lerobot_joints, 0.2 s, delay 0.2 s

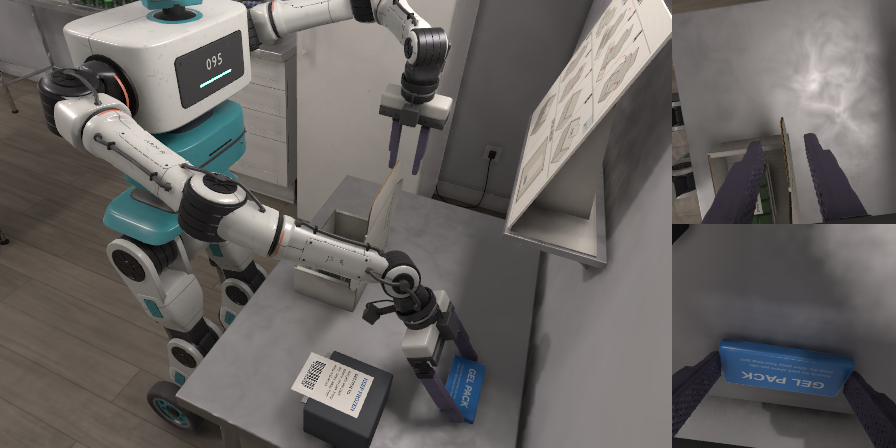R joints 78 13 -106 36 76 -38 36, 768 -191 21, 59 1 -81, -2 100 0, 119. L joints 109 21 -104 76 107 -93 -35, 522 130 225, -3 9 -100, 100 4 -3, 41. Torso joints 393. Base. Camera 713 -696 741, -29 71 -64, 91 42 5
{"right_j1.pos": 78.3, "right_j2.pos": 12.7, "right_j3.pos": -105.6, "right_j4.pos": 36.4, "right_j5.pos": 76.4, "right_j6.pos": -38.3, "right_j7.pos": 35.9, "right_grip.pos": 93, "left_j1.pos": 108.6, "left_j2.pos": 20.9, "left_j3.pos": -103.7, "left_j4.pos": 76.1, "left_j5.pos": 106.7, "left_j6.pos": -93.0, "left_j7.pos": -35.2, "left_grip.pos": 32, "t1.pos": 393.4, "forward.pos": 0.0, "left.pos": 0.0, "turn_left.pos": 0.0}

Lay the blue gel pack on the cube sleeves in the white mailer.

{"right_j1.pos": 89.1, "right_j2.pos": 22.0, "right_j3.pos": -108.9, "right_j4.pos": 57.1, "right_j5.pos": 73.5, "right_j6.pos": -45.2, "right_j7.pos": 46.9, "right_grip.pos": 90, "left_j1.pos": 108.6, "left_j2.pos": 20.9, "left_j3.pos": -103.7, "left_j4.pos": 76.1, "left_j5.pos": 106.7, "left_j6.pos": -93.0, "left_j7.pos": -35.2, "left_grip.pos": 32, "t1.pos": 393.2, "forward.pos": -0.1, "left.pos": 0.0, "turn_left.pos": 0.0}
